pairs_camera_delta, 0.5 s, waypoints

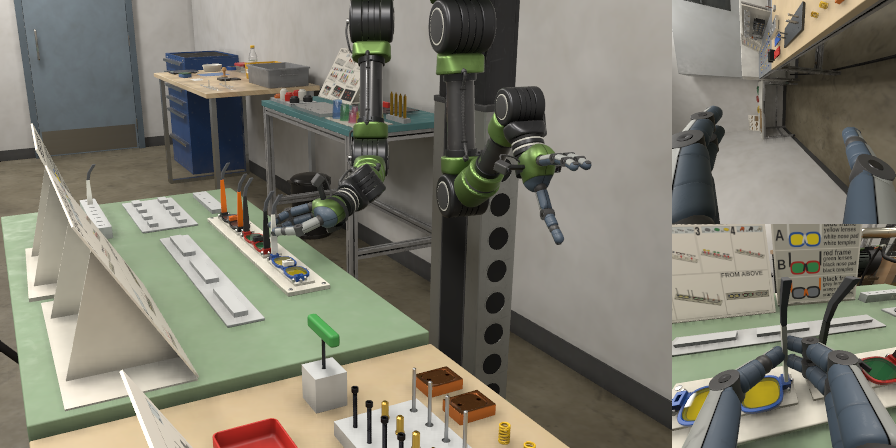R -123 12 1542, -93 34 -17, -29 -33 90, 0, tips 0 -7 144, 12 9 146, -12 8 147. L 396 -39 1257, 23 57 -79, -6 82 57, 126, tips 0 75 145, 12 -74 147, -12 -74 147. Base. Camera 1429, -2 -95 -30

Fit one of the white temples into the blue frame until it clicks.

R: position x=-1 y=+11 z=+4 thumb thumb_x=+0 thumb_y=+23 thumb_z=-13 index index_x=+0 index_y=-25 index_z=-15 middle middle_x=+0 middle_y=-27 middle_z=-16 | L: position x=+0 y=+0 z=+0 index index_x=+0 index_y=+0 index_z=+0 middle middle_x=+0 middle_y=+0 middle_z=+0 | base forward=+0 left=+0 turn_left=+0.0
